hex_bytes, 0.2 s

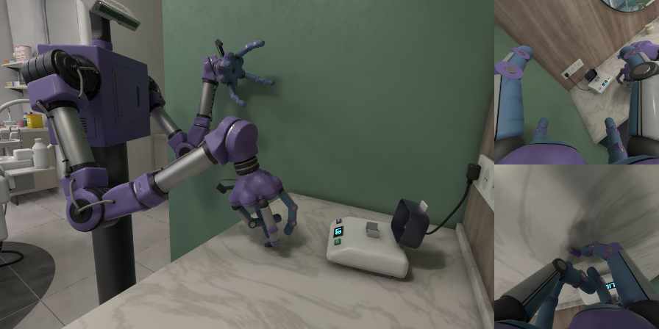R 73 321 605, 35 94 -1, 92 -34 20, 0, tips 0 31 133, 25 0 179, 0 44 179, -25 0 179. L 11 -117 998, 64 19 -75, -72 -18 -67, 195, tips 0 110 179, 110 0 179, 0 -110 179, -110 0 179. Camera 1254, 1 22 98, 100 -4 0

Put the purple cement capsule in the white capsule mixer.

8037E783E800800800FFF800800800800800800800800800800800800800800800800800800000800800800800800800800800800800800800
